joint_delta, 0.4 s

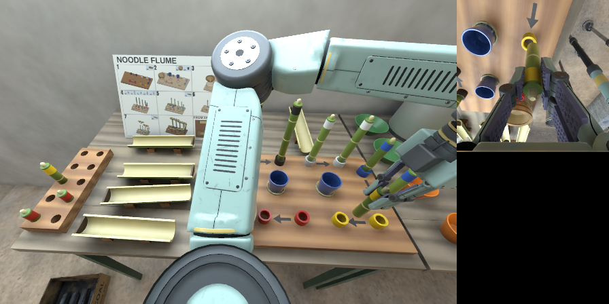R joints 8 116 77 109 54 105 -32, 377 -345 173, 0 24 -97, -100 0 0, 20. Torso joints 591. Base. Head -8 48. Camera 234 -11 519, 66 -9 -74, -14 -99 0

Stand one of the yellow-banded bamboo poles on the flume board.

R624485576381546489519481 B500500500
